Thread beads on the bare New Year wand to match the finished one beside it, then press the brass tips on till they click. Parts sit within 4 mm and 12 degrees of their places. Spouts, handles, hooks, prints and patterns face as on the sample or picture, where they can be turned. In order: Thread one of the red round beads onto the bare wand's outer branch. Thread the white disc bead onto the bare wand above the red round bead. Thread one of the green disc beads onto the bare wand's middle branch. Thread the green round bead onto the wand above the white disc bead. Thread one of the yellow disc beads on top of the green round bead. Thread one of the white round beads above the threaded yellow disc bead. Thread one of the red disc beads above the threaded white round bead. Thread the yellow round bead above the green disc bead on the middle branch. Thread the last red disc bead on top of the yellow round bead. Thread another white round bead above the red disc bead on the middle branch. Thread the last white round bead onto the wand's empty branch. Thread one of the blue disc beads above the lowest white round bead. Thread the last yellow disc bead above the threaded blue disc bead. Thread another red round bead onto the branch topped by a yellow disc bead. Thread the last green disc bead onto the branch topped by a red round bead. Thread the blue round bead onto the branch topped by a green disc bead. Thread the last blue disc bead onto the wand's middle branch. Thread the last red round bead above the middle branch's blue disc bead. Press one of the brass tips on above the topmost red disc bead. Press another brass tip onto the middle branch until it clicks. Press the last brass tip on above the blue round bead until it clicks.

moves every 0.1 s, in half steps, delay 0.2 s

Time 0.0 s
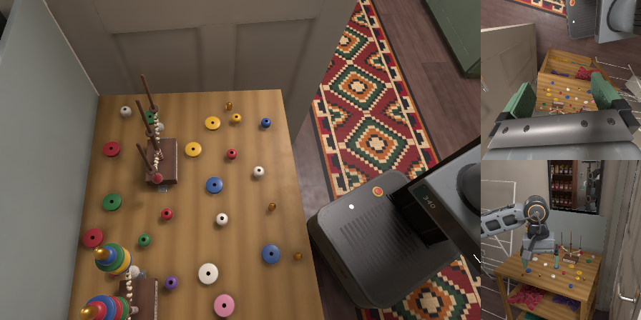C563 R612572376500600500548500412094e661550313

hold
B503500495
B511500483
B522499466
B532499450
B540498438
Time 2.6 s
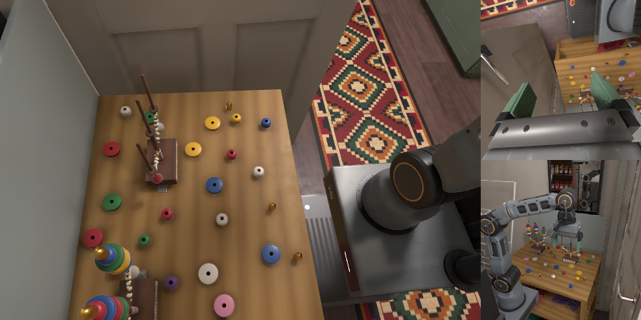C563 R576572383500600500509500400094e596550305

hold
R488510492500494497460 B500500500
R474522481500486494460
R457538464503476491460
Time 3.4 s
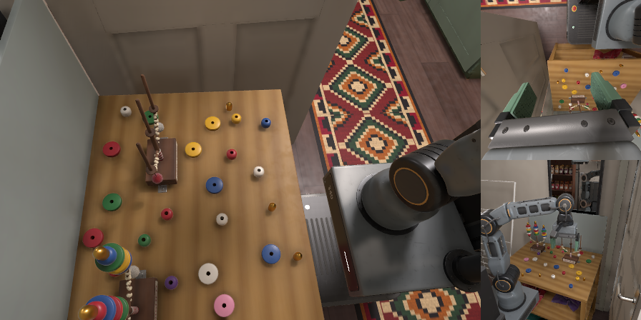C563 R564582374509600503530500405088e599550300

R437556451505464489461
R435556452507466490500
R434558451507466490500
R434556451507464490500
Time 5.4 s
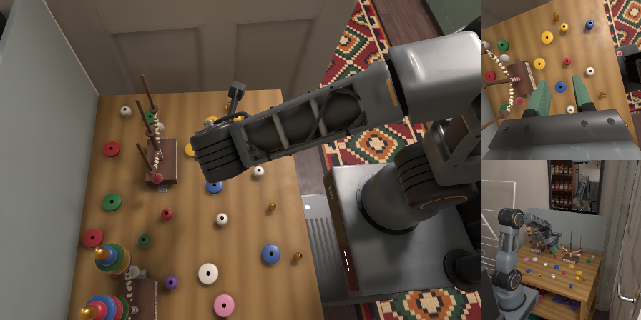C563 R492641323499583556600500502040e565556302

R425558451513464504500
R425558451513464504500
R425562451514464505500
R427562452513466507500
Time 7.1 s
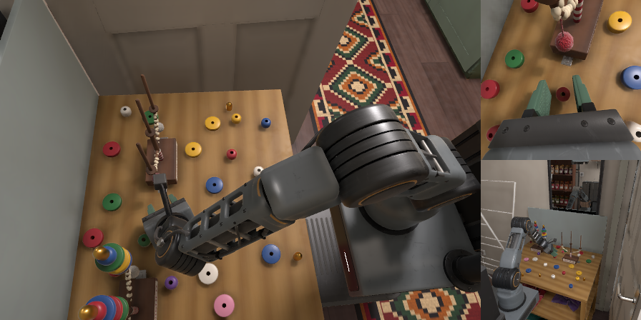C563 R461674303465571562587500550040e537579288

R500514500
R500506500
R500502500
R500500500500500500460
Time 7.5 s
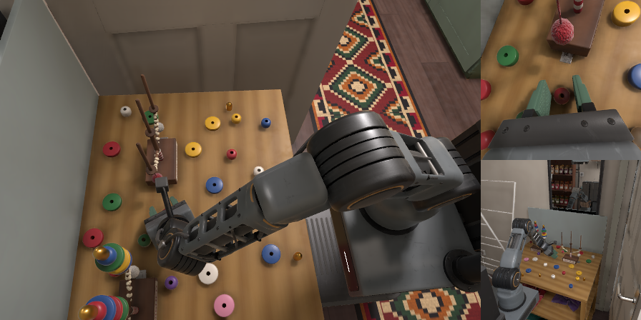C563 R461677303465571562587500550040e536581288

hold
R500500500
hold
hold
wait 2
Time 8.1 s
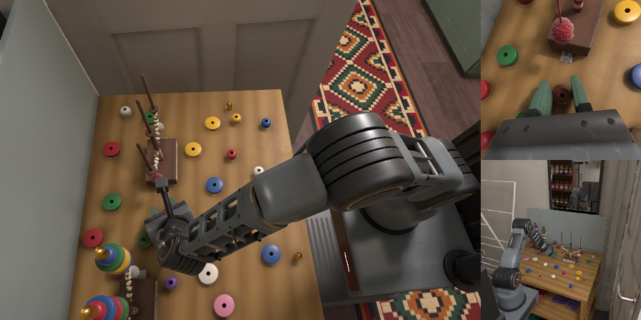C563 R461678303465571562587500550027e536581288

hold
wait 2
R500480500500498500500
R501458501
R506428503500496500500
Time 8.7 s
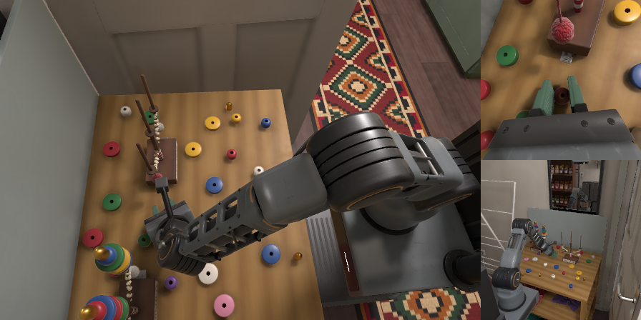C563 R461676303465571561587500550026e536581288

R509406505500492500500
R510392507500490500500
R510392510500488500500
R509394511500488500500
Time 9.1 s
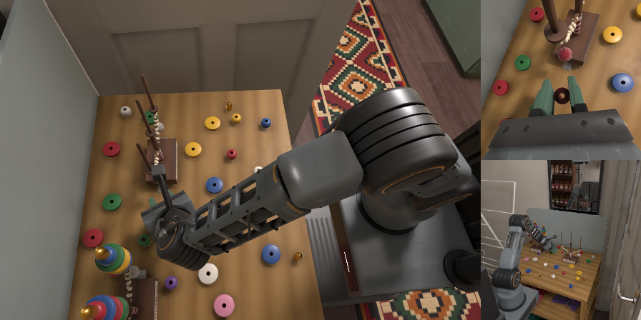C563 R462658304461571559584500555026e546570291

R509392514500486500500
R505394515500486500500
R500394517500486500500
R492396523500486500500
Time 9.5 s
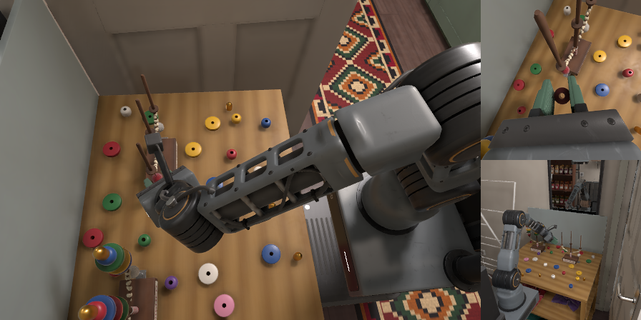C563 R464636306455571555578500563026e559560296

R484404526500488500500
R481424526500490500500
R482450519500492500500
R489474512
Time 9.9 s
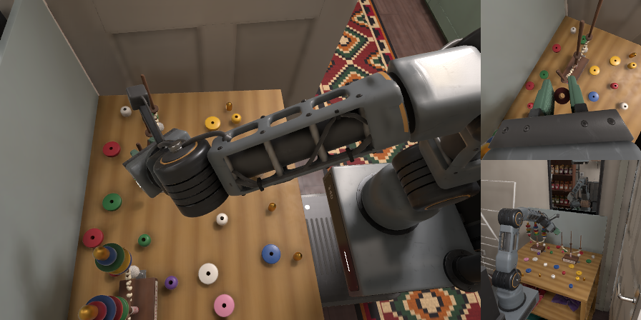C563 R462616311451571551572500570026e566556300

hold
hold
hold
hold
R485500513
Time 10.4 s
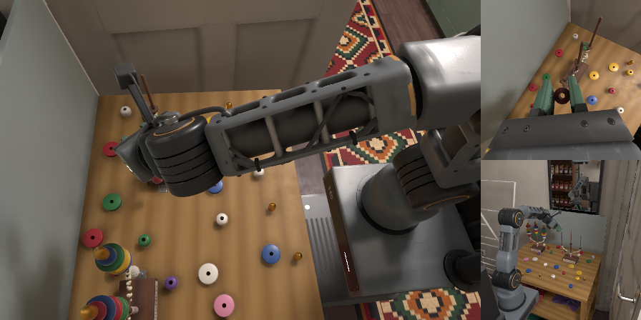C563 R460613313450571550571500571026e567556301

R471500525
R472506526
R482510516
R493514507
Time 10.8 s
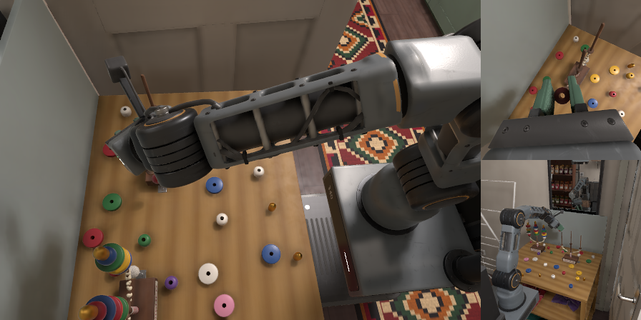C563 R456613317450571550571500571026e563558301

R497520503
R500530500
R500538500
R499554501
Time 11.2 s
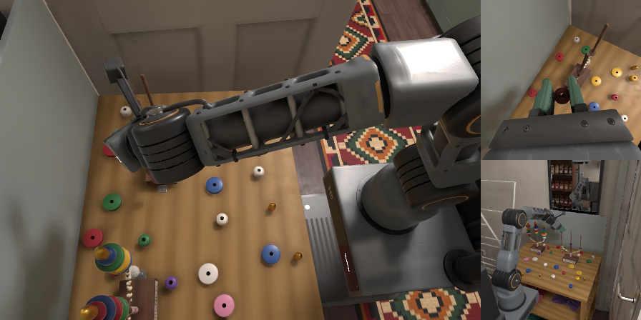C563 R455617318450571550571500571026e561558302

R500560500
R500566500
R500566500
R500566500
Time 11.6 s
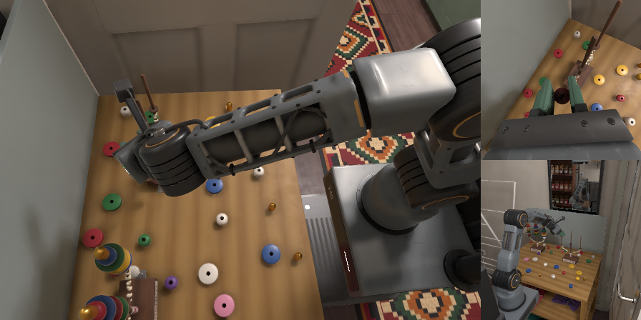C563 R455629318450571550571500571026e558560301

R500562500
R500544500
R500526500500500500511
hold
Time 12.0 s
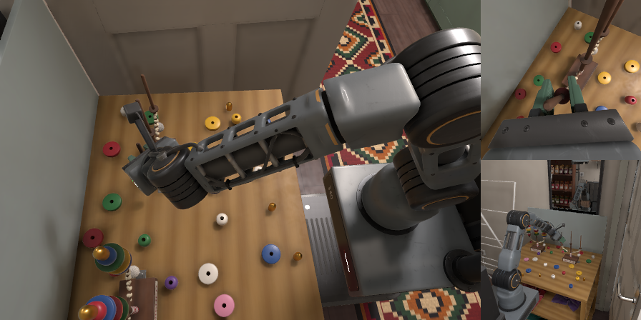C563 R455642318450571550571500571026e553563301

hold
R500500500
hold
hold
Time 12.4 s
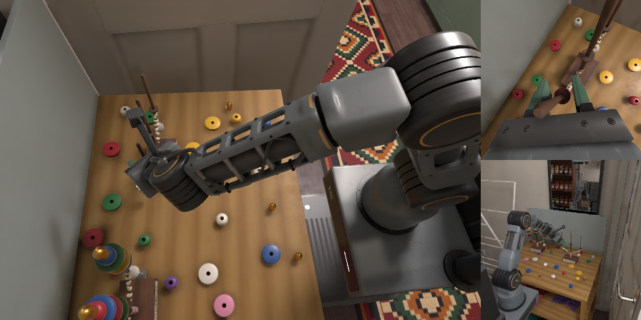C563 R455643318450571550571500571037e553563300

R514498486
R530498468
R551502446500496500500
R562510429500492500519
R565524418500486500500
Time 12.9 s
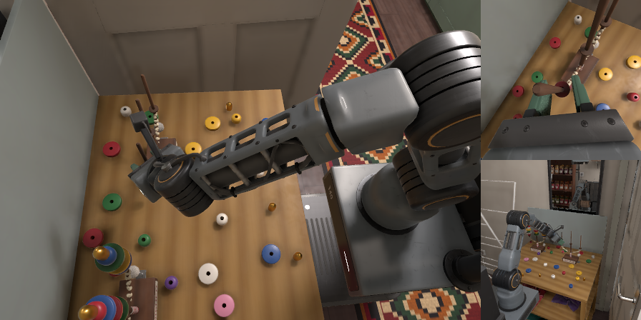C563 R459643313450571550570500571037e557561298

R559538412500480500500
R553550412500476500500
R547556413499474499500
R545562413500472497500
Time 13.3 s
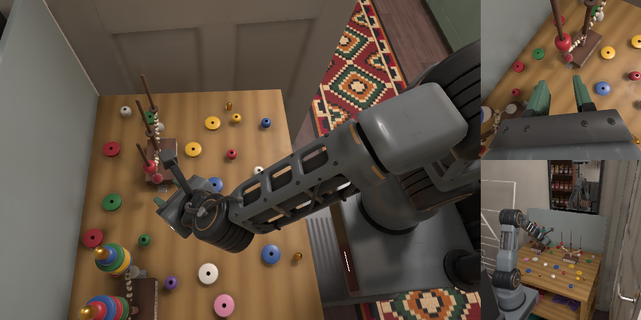C563 R472648296444570544562500579050e562559293

R542566416501472499500
R539570418500472500500
R534572427497474500500
R524564448499480499500
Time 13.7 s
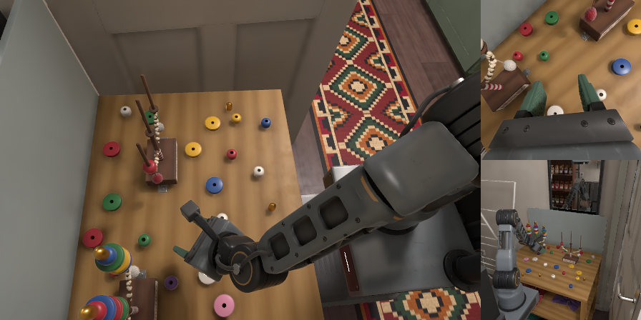C563 R481661277437570533545499589056e560562286

R515550473
R505528491500496500500
hold
hold
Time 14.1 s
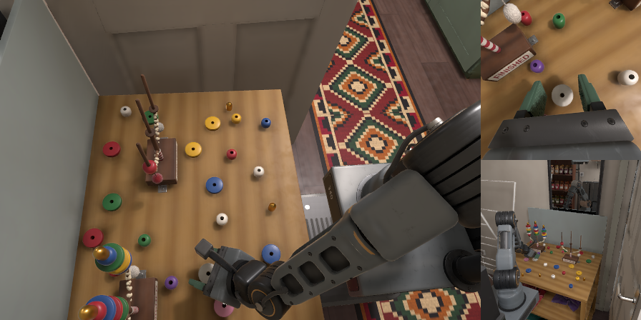C563 R485674268434571525535500594056e556566280

R500498500
hold
hold
R499512499
R499522499
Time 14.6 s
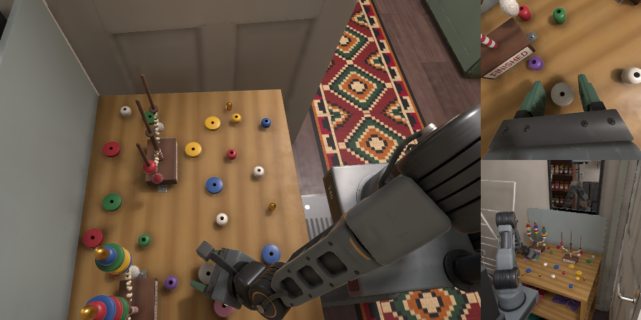C563 R485674268434571524534500594056e556566280

R500522500
R500514500
hold
hold
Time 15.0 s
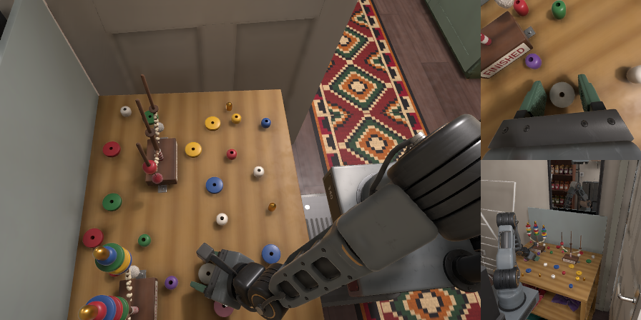C563 R485678268434571524534500594056e554568278

hold
R500500500500500500460
R500500500500500500460
R500500500500500500460
hold
R500500500500500500460
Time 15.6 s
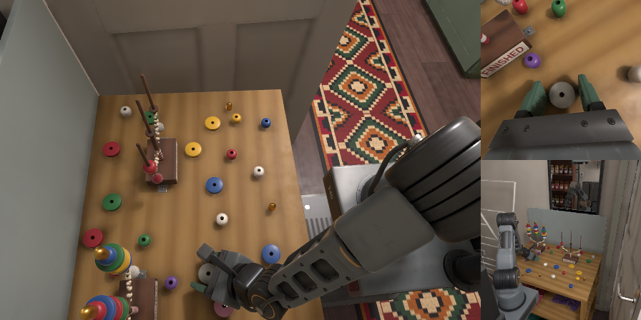C563 R485678268434571524534500594053e554569278

R500500500500500500490
R500500500500500500490
R500500500500500500490
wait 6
R499480504
R496456510500502500500
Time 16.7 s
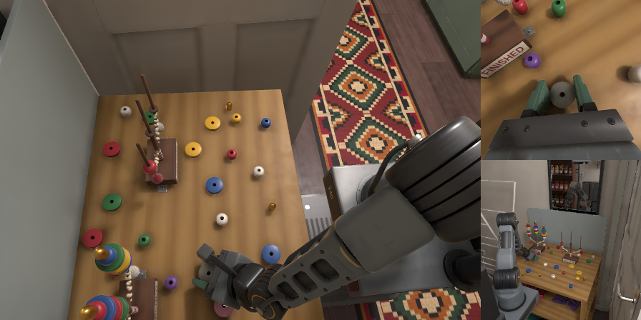C563 R485678268433571524534500594042e554569278

R485430527500508500500
R476414543500514500500
R467408555500516500500
R467410560500518500500
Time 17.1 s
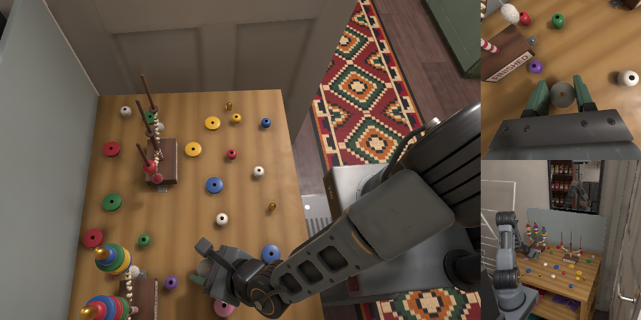C563 R483668272434571527537500593042e560562285

R466412562500518500500
R463410565500520500500
R463414565500520500500
R463416565500518500500
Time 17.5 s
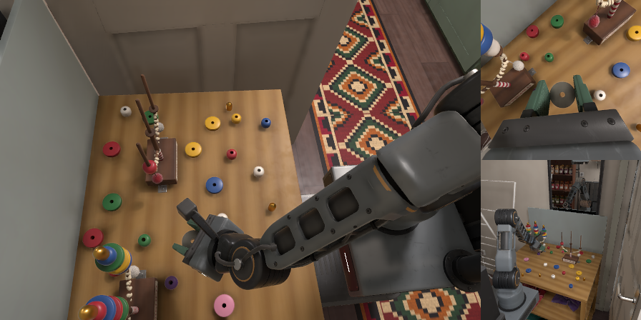C563 R476648284438571534549500587042e567557293

R463414565503518500500
R465414563503520500500
R465416563500520500500
R465416563500518500500
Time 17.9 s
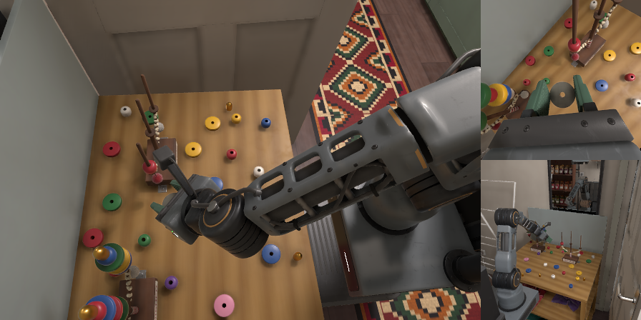C563 R469630298444571543560500580042e569555298

R473434552500514500500
R481454534501510501500
R489476517501506501500
hold
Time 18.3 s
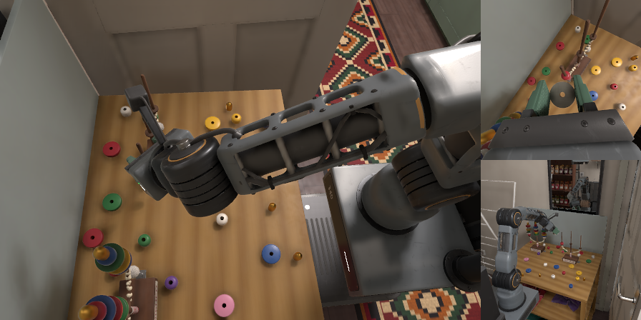C563 R463615310450571549569500572042e568556300

hold
hold
hold
R485500513
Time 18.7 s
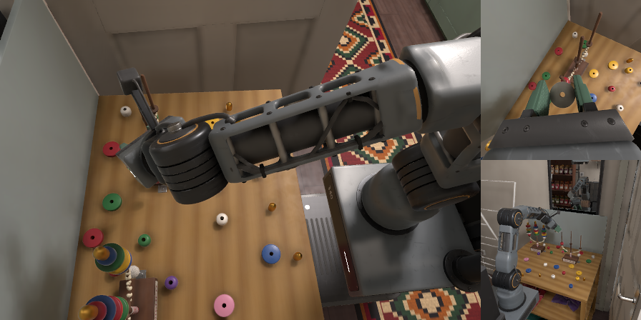C563 R462613311450571550571500571042e567556300

R472500526
R470502529
R476502522
R485504513
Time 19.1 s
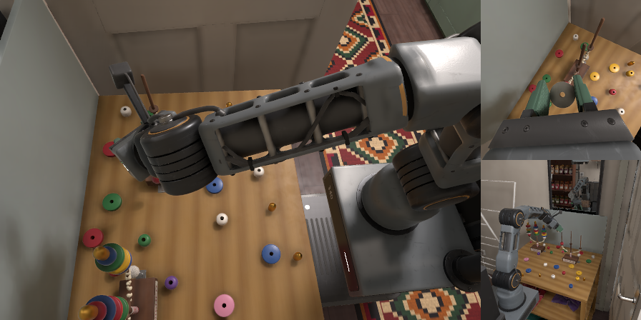C563 R457613315450571550571500571042e564557301

R492508509
R497514503
R500520500
R500530500
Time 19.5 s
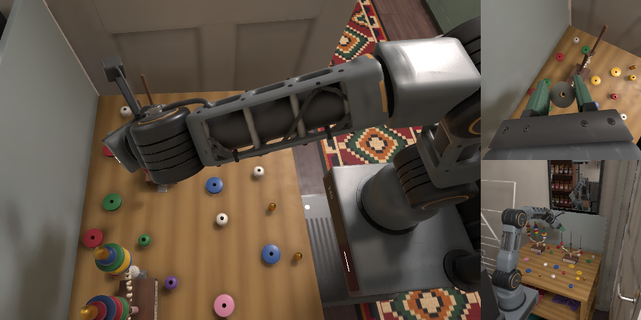C563 R455615317450571550571500571042e562558301

R500538500
R500552500
R500564500
R500574500
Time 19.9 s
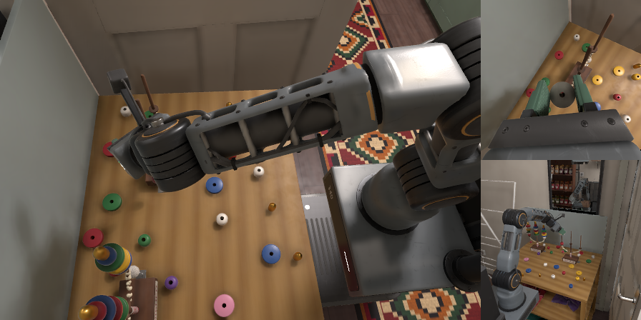C563 R455623317450571550571500571042e560559301

R500568500
R500548500
R500526500500500500511
R500510500
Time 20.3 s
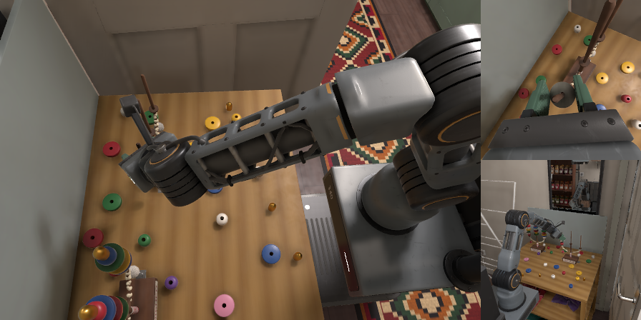C563 R455636317450571550571500571042e555562301

hold
hold
hold
hold
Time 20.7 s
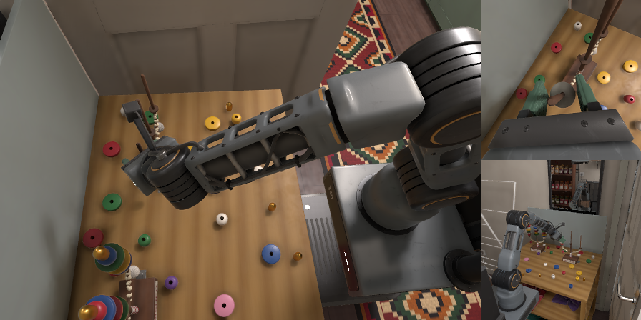C563 R455638317450571550571500571053e555562300

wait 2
R514498486
R529500470
R545506449500498500500
R547520437500496500503
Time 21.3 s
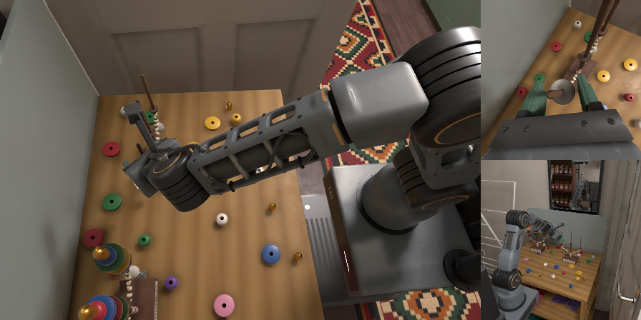C563 R458637314450571550571500571053e557561300

R528542436501494501500
R500564445501492501500
R467578463500488500500
R440580479501486501500
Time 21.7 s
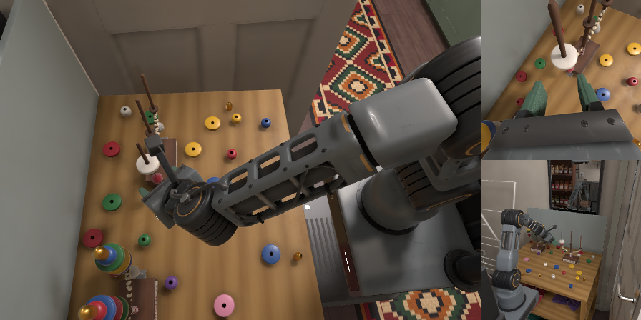C563 R464646301447570549568500574053e557561295

R424574496501486501500
R415566508500486500500
R407554519500486500500
R404548525500486500500
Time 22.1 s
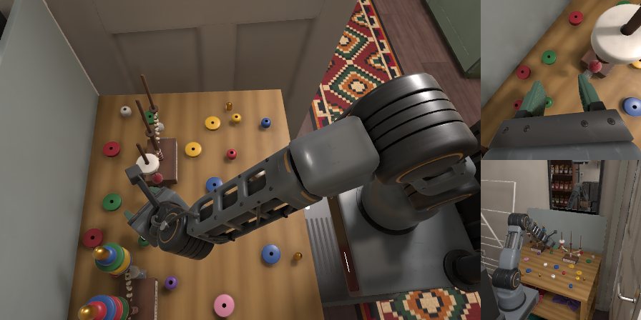C563 R449661299443569544560500580056e542573293

R406538535499486499500
R416532542497486500500
R440528534497490500500
R467528521499494499500
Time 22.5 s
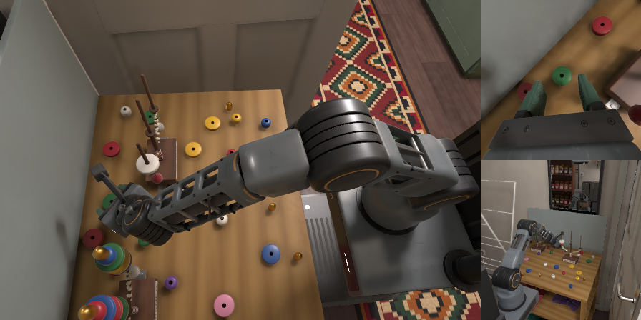C563 R430670306440570538552500585056e530587296

R486514509
hold
hold
hold
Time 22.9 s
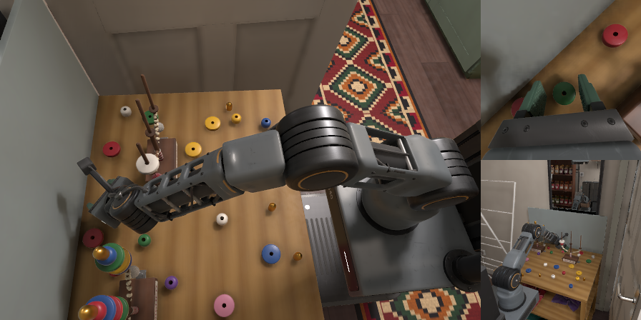C563 R426674309439571535550500586056e527592298

R499500501
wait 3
R501514501
R502526504
R502526504
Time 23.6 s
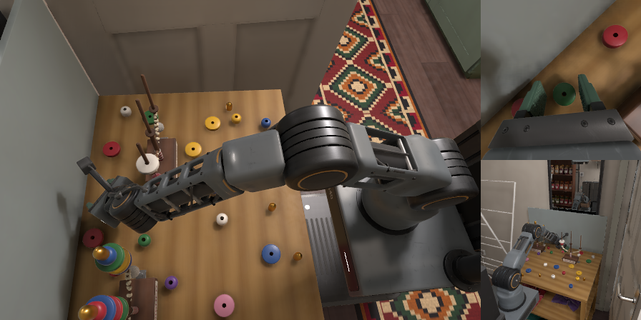C563 R426675309439571535550500587056e527592298

R500514503
R500506500
hold
R500500500500500500460
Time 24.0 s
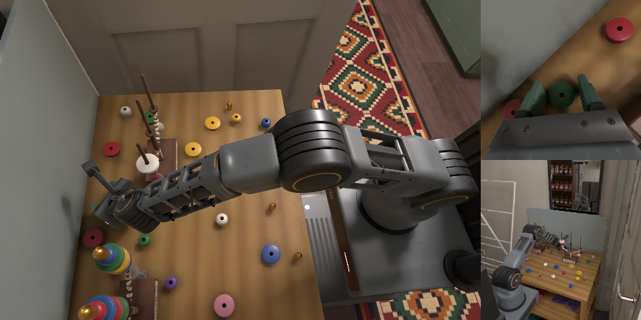C563 R426678309439571536550500586056e526594298

R500500500500500500460
R500500500500500500460
R500500500500500500460
R500500500500500500460
R500500500500500500490
